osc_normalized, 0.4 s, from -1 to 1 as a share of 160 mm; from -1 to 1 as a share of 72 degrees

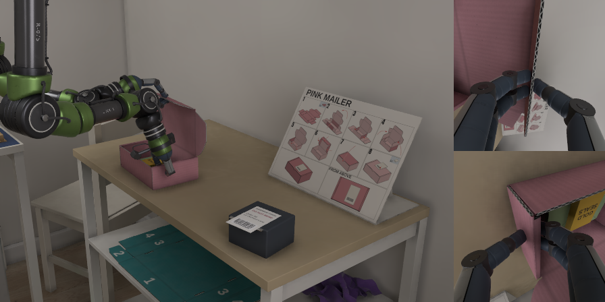R 421 -118 857, 35 38 -86, 0 91 40, 6, tips 0 -12 144, 12 10 146, -12 13 146. L 480 -5 1042, 94 0 -34, 34 0 94, 0, tips 0 10 144, 12 -5 146, -12 -5 147. Base. Camera -299 -1475 1481, 53 77 -35, 82 -57 0

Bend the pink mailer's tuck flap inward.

[0.000, 0.000, 0.000, 0.000, 0.000, 0.000, 0.78, 0.000, -0.080, 0.022, 0.000, 0.077, 0.022, 0.000, 0.080, 0.021, 0.000, 0.000, 0.000, 0.000, 0.000, 0.000, 0.92, 0.000, 0.079, 0.026, 0.000, -0.066, 0.019, 0.000, -0.079, 0.026, 0.000, 0.000, 0.000]
